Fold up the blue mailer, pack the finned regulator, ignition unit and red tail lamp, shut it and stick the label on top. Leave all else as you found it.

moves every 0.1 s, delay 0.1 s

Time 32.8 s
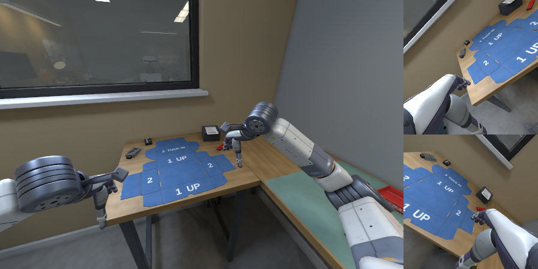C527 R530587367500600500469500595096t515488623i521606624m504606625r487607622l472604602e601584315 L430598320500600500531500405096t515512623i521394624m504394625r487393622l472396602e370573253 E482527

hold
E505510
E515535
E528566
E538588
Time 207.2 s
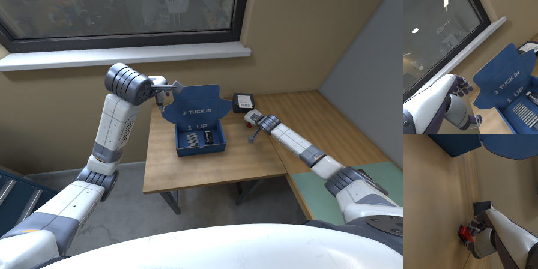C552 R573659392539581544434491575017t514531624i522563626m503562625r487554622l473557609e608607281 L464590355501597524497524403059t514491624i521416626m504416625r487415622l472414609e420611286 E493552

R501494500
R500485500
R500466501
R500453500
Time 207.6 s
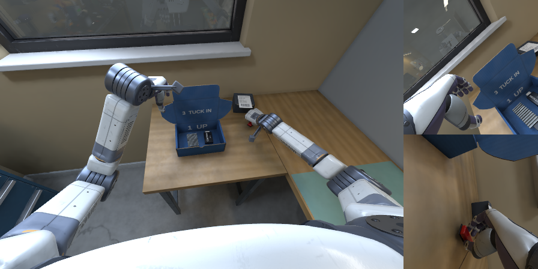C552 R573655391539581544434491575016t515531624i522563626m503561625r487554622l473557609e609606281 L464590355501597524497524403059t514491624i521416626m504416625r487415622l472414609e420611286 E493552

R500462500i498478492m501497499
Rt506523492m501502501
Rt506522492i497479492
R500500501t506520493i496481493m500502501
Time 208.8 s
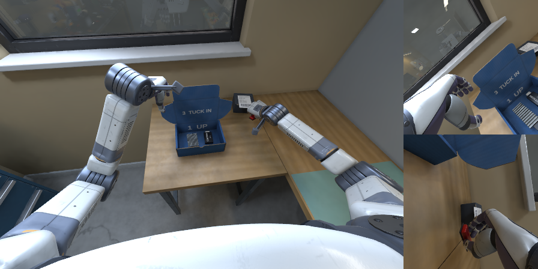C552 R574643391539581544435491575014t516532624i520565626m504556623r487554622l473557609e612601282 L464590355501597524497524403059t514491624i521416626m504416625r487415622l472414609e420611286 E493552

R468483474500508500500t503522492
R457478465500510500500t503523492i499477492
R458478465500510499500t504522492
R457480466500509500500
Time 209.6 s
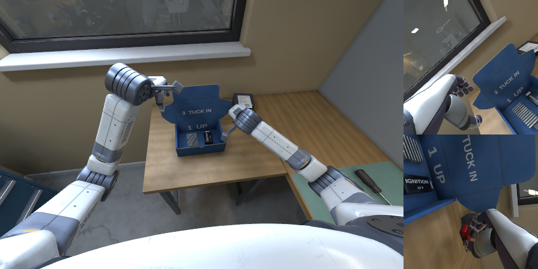C552 R544630369548581534454491588014t516532624i520565626m504557624r487554622l473557609e599612284 L464590355501597524497524403059t514491624i521416626m504416625r487415622l472414609e420611286 E493552

R443504488500509499500
R443507491500509499500
R443508492500509500500t503521493i500478492m500501501
R444510492500509500500
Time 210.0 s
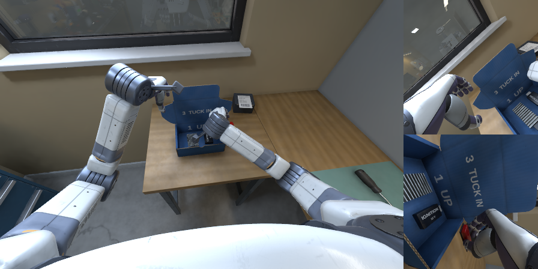C552 R522632364553581527465491593014t516532624i520564626m504557624r487554622l473557609e578619291 L464590355501597524497524403059t514491624i521416626m504416625r487415622l472414609e420611286 E493552

R443510492500509500500e441501509
R443510493500509500500e441497508
R445510494500509500500t504519494i499480493
R452516494500508500500t504518494i499481493e451493502
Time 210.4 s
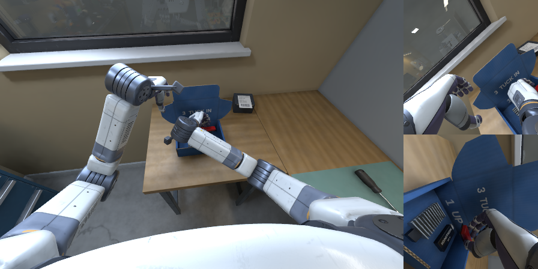C552 R499636360556581520478491597014t514532624i522564626m504558624r487554622l473557609e554620294 L464590355501597524497524403059t514491624i521416626m504416625r487415622l472414609e420611286 E493552

R463521495500506500500i498480493e467490505
R480530497t504517495m500501501e487491507
R493535499e501493508
R501531500e507495508 L501500500
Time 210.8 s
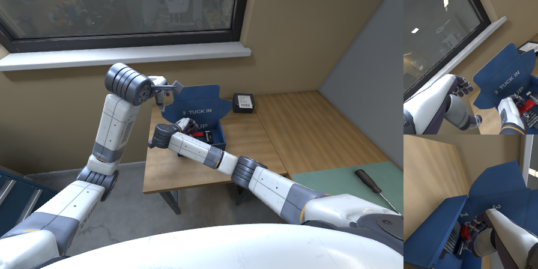C552 R486645358558580516485491599014t514531624i522564626m504558625r487554622l473557609e539617296 L464590355501597524497524403059t514491624i521416626m504416625r487415622l472414609e421611286 E493552

R501521500i499482493e506495507
R500510500t504517494i499483494m500502500e503497505
hold
Rt503518494i498482493m500503502
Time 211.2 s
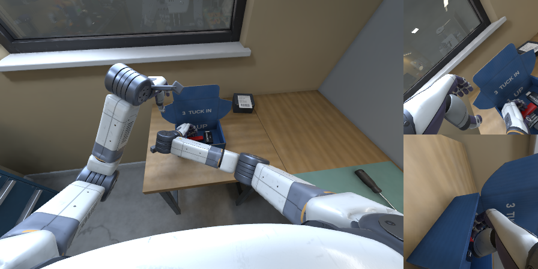C552 R486652359557580516485491598015t515530624i522563626m504557623r487554622l473557609e541615299 L464590355501597524497524403059t514491624i521416626m504416625r487415622l472414609e420611286 E493552

Rt504522492i498479492m500501502
Rt504525490i498478491
Rt502513496i499489496m500500501
Rt500499500i501500500m500501500
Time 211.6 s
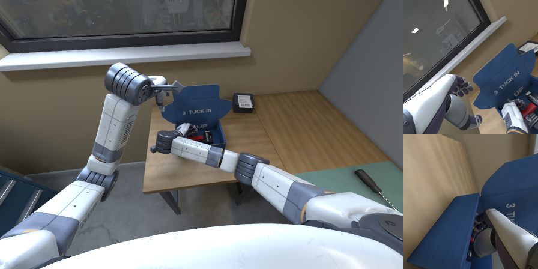C552 R486652359557580516485491598015t515531624i521563626m504557624r487554622l473557609e541614299 L464589355501597524497524403059t514491624i521416626m504416625r487415622l472414609e420611286 E493552

Rt500497500i501502500m500503500r500502500l500502500
Rt500496500i500504500m500505500r500505500l500505500
Rt500491500i499510499m500512501r500516500l500516500
Rt500490500i499512499m500519502r500520500
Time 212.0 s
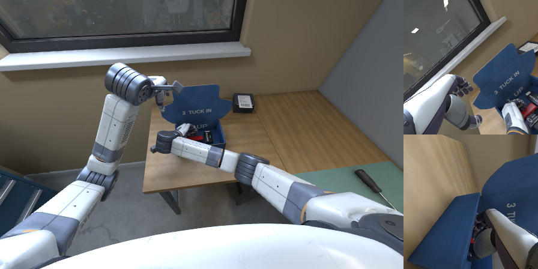C552 R486653358557580516485491598022t515527624i522567626m504560623r487558622l473561610e541615299 L464589355501597524497524403059t514491624i521416626m504416625r487415622l472414609e420611286 E493552

Ri499507499m500519502l500511500
Rt500497500i500502500m500507501l500507500
Ri500499500m500499500
Rm500497500
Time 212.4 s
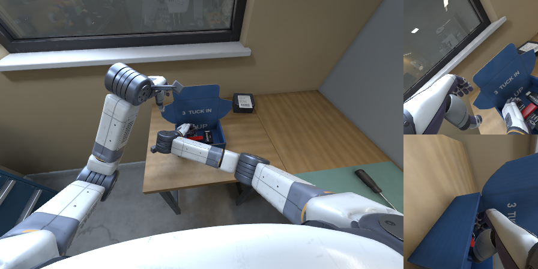C552 R486653358557581516485491598044t515518624i521576625m504578625r487576622l473576610e541615299 L464589355501597524497524403059t514491624i521416626m504416625r487415622l472414609e420611286 E493552

hold
R500500500500501500500
R500494500
R500483500
R500468500
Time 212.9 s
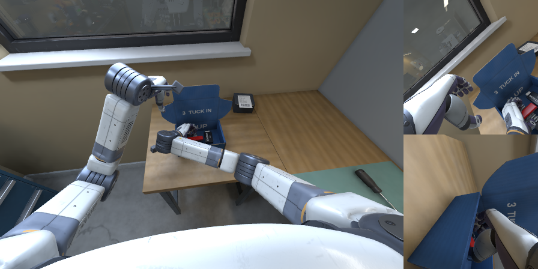C552 R486652358557581515486491599043t515518624i521576625m504576625r487576622l473577610e541615299 L464589355501597524497524403059t514491624i521416626m504416625r487415622l472414609e420611286 E493552

R500454500
R510457498499496503500
R526474494498490507500e544501504
R542493491496486510500e567509495
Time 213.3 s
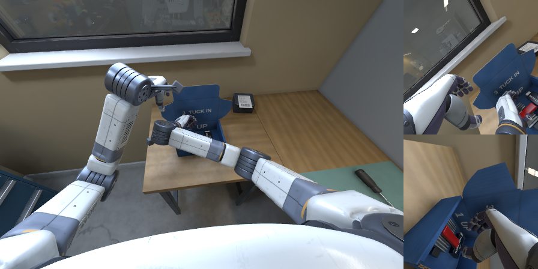C552 R487637358556581516484491598043t515518624i521576625m504576625r487576622l473577610e543611302 L464589355501597524497524403059t514491624i521416626m504416625r487415622l472414609e420611286 E493552

R548499489496484511500e574509488
R547500489496484511500
R545499489496484511500
R544499489496484511500
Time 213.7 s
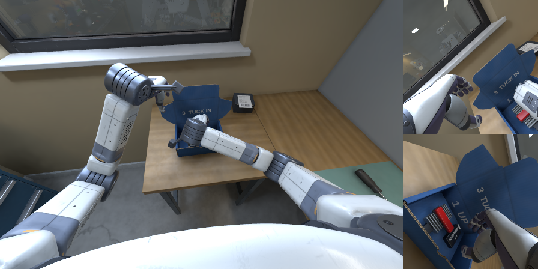C552 R503635354539589522465492593043t515518624i521576625m504576625r487576622l473577610e570615298 L464589355501597524497524403059t514491624i521416626m504416625r487415622l472414609e420611286 E493552

R546499489496483511500
R546500490496484511500r500499500
R546500490496484511500e571468466
R545502489496484512500
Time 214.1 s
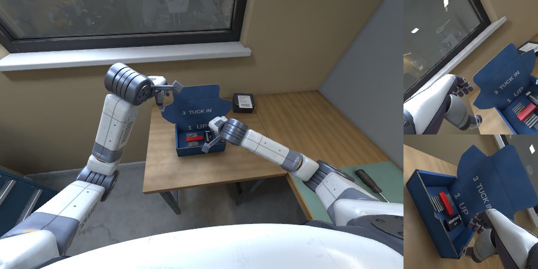C552 R521635350520595524446490583043t515518624i521576625m504576625r487576622l473577610e599610287 L464589355501597524497524403059t514491624i521416626m504416625r487415622l472414609e420611286 E493552

R544503488496484512500
R544506486496484511500
R543508485496483511500
R539510486496484511500
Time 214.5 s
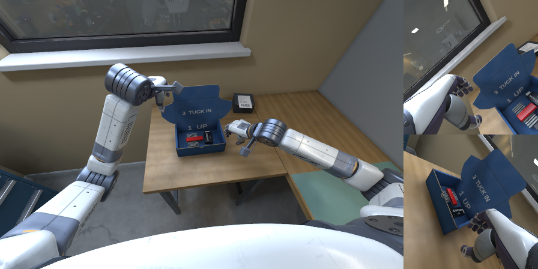C552 R538636345500598521430485570043t515518624i521576625m504576625r487576622l473577610e624593272 L464590355501597524497524403059t514491624i521416626m504416625r487415622l472414609e420611286 E493552

R533510489496488510500
R528509490497490508500
R522507492498492507500
R512504496499495504500
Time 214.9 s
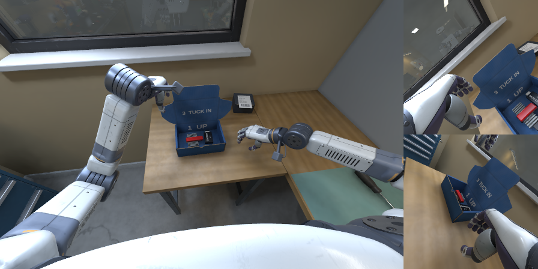C552 R551640340484598515421478557043t515518624i521576625m504576625r487576622l473577610e634576264 L464590355501597524497524403059t514491624i521416626m504416625r487415622l472414609e420611286 E493552

hold
hold
hold
R500500499
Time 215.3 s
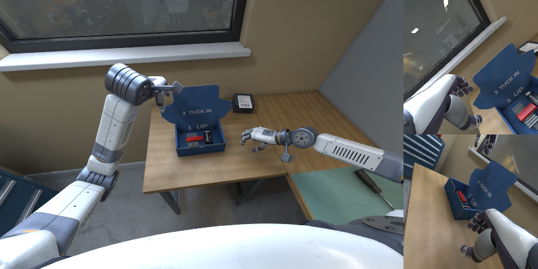C552 R554641339480597514419476553043t515518624i521576625m504576625r487576622l473577610e635574263 L464590355501597524497524403059t514491624i521416626m504416625r487415622l472414609e420611286 E493552

hold
Re500504497
Re499509496
Re498513494
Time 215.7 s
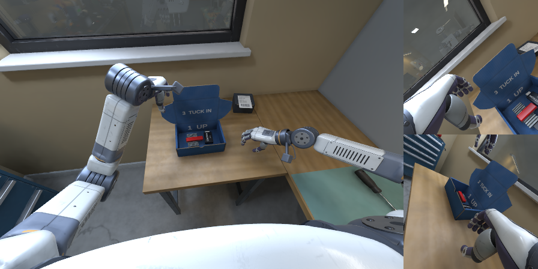C552 R554641339480597514419476553043t515518624i521576625m504576625r487576622l473577610e635574262 L464590355501597524497524403059t514491624i521416626m504416625r487415622l472414609e420611286 E493552

Re497515493
Re496518492
Re495520491
Re494522490
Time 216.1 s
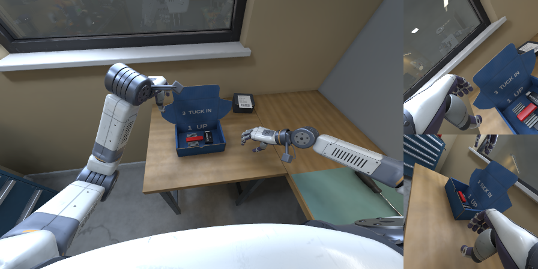C552 R554641338480597513419476553043t515518624i521576625m504576625r487576622l473577610e634580260 L464590355501597524497524403059t514491624i521416626m504416625r487415622l472414609e420611286 E493552

Re492524490
Re493521491
hold
hold
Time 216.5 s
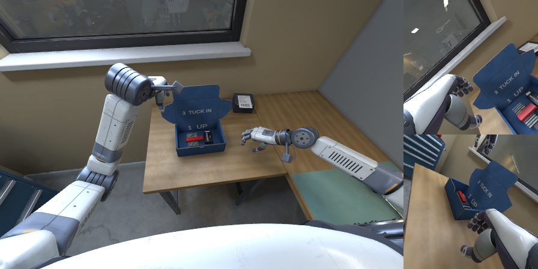C552 R554641338480597513419476553043t515518624i521576625m504576625r487576622l473577610e632588256 L464590355501597524497524403059t514491624i521416626m504416625r487415622l472414609e420611286 E493552

hold
Rt504502501i500504500
Rt529517498i501519499m500511502r500505501l500501499
Rt548538486i503540492m500540501r499524500l497510498
Rt546556468i505557476m500561489r497544493l492524493
